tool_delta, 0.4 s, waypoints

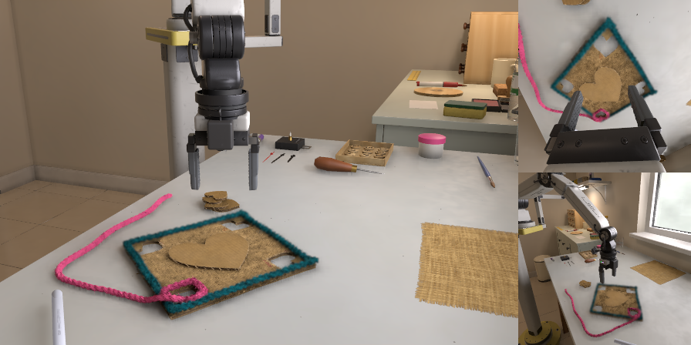R -48 226 674, 0 100 0, 100 0 -3, 68. Camera 1068, 0 30 95, 100 0 0

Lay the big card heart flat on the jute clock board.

R523495465500500501500
